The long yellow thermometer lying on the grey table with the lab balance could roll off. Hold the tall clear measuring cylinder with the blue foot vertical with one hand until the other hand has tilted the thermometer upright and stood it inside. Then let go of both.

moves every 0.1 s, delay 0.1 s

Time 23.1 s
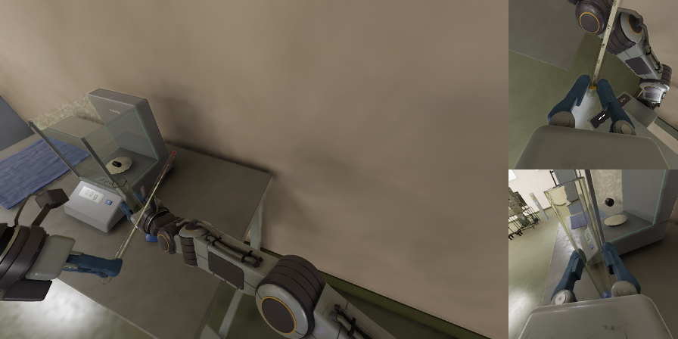C546 R419614336418509557557500582025e514590276 L447586283557581517582444495009e427547207

L510482494494485479500
L509481495494485479500
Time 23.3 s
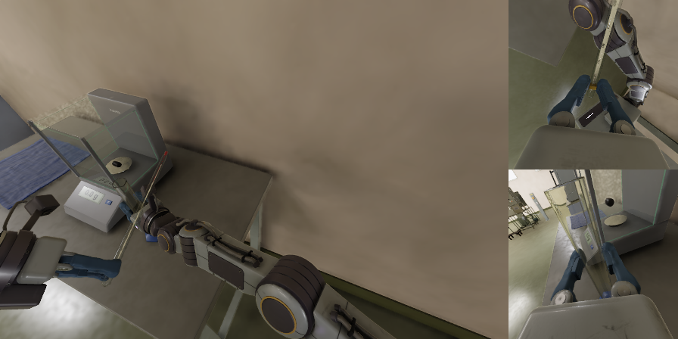C546 R419614336418509557557500582025e514590276 L448583282564574519575434504009e423549204

L509479497494485479500
L508478498493485479500
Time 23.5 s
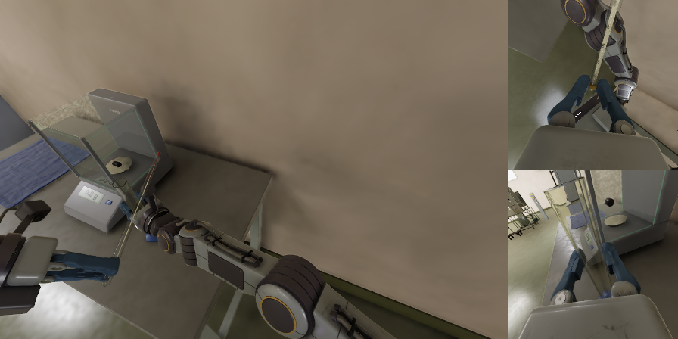C546 R419614336418509557557500582025e514590276 L449581282569569521569428510009e421551203

L508476499494485479500
L507475500494485479500
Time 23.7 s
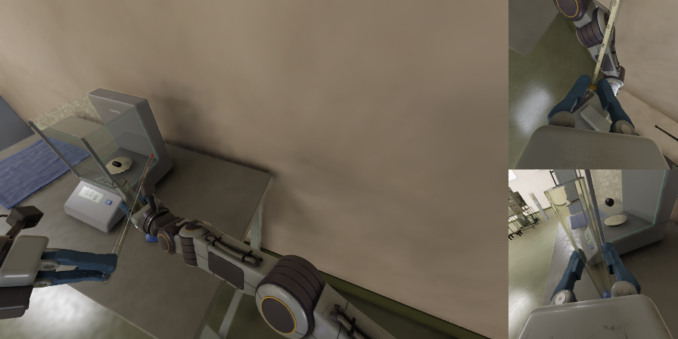C546 R419614336418509557557500582025e514590276 L451576281576560526556420521009e416555201

L507473502494486479500
L506472504494486478500
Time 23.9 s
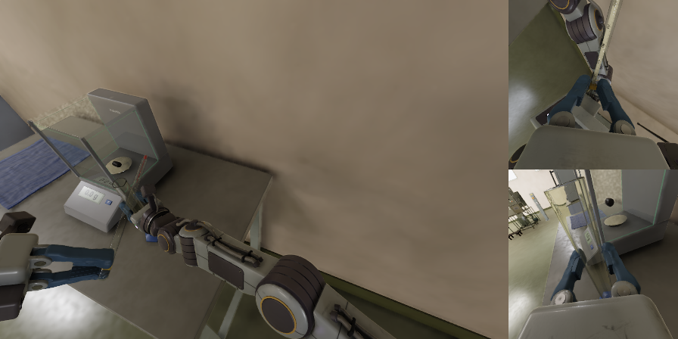C546 R419614336418509557557500582025e514590276 L452573281579554529548416526009e415556200

L505471506494486478500
L504470507494486478500
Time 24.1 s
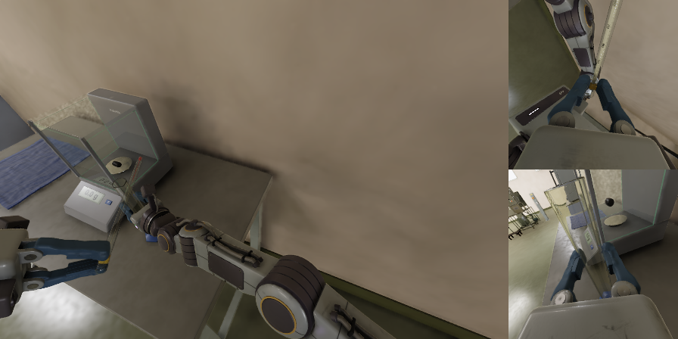C546 R419614336419509557557500582025e514590276 L453569282582546534536412532009e412559199

L503469508494485479500
L502468510494485479500
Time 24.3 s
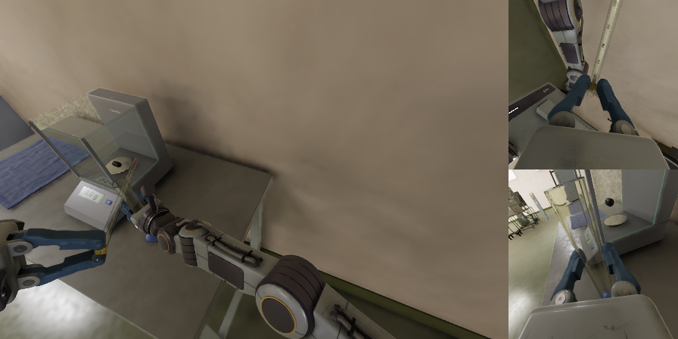C546 R419614336419509557557500582025e514590276 L454563283585535540519410539009e409563198

L502468511494485479500
L500467513494485479500
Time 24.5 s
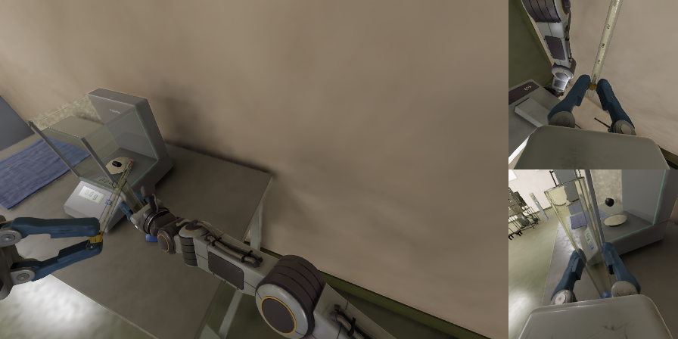C546 R419614336419509557557500582025e514590276 L454559285584529545508410542009e409564198

L499467514494485479500
L497467516494485479500
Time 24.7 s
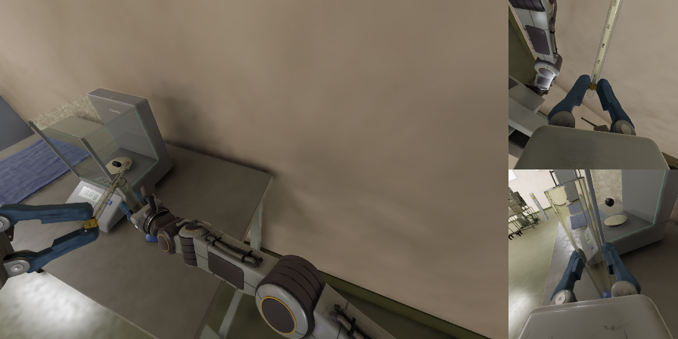C546 R419614336419509557558500582025e514590276 L454554287583521551494411546009e408565198

L496467517495485479500
L495467518495485479500
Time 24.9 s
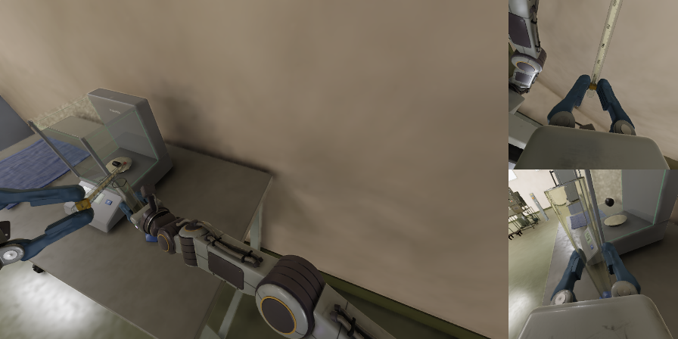C546 R419614336419509557558500582025e514590276 L454547290580512559477416548009e408566199

L493467519494484479500
L491468520494484479500
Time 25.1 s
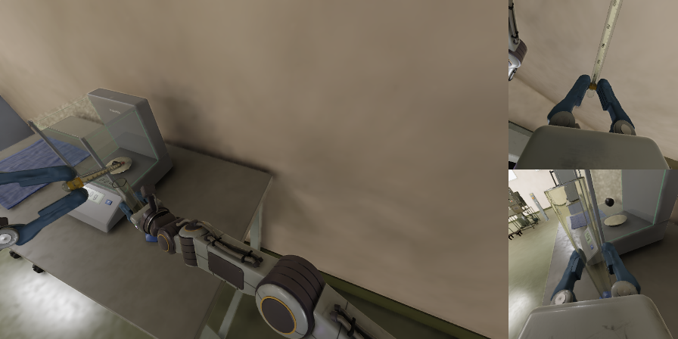C546 R419614336419509557558500582025e514590276 L453543292577506563467419548009e408566199

L489470521494484480500
L487472522493483480500
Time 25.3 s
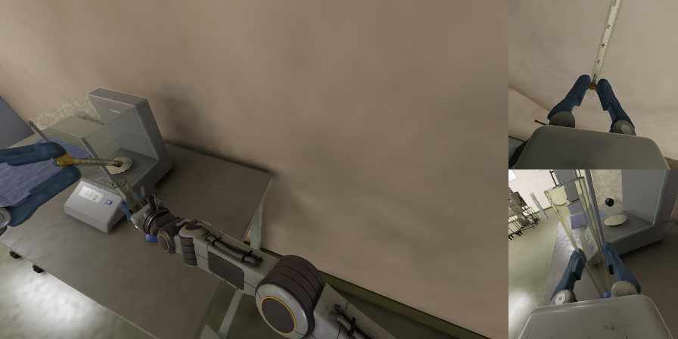C546 R419614336419509557558500582025e514590276 L452538296572500570454425548009e409566200

L486473522493483481500
L483475522493483481500
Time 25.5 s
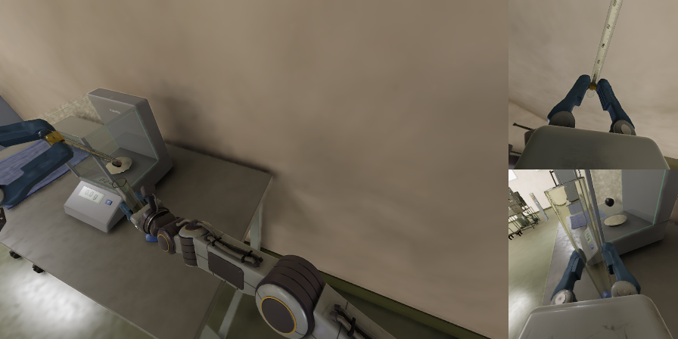C546 R419614336419509557558500582025e514590276 L450533299565496576442433546009e410565201

L482477523493483481500
L480479523493482481500
